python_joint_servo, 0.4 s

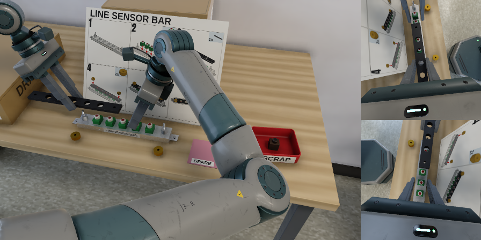R joints 48 55 -33 103 -92 95 -41, 593 -334 59, 9 41 -91, 98 -22 0, 42. L joints 81 5 -75 74 91 -80 -36, 635 -156 83, -9 -41 -91, -98 22 0, 31. Torso joints 545. Camera 11 -455 604, 73 0 -69, 0 -100 1
right.servo_j([0.834, 0.957, -0.581, 1.792, -1.612, 1.651, -0.716])
right.gripper.move(0.042)
left.servo_j([1.405, 0.087, -1.317, 1.297, 1.593, -1.393, -0.623])
left.gripper.move(0.031)
torso.move(0.545)

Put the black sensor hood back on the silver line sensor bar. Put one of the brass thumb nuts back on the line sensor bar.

right.servo_j([0.731, 1.144, -0.487, 1.973, -1.480, 1.614, -0.676])
left.servo_j([1.409, 0.001, -1.323, 1.238, 1.573, -1.382, -0.598])
left.gripper.move(0.000)
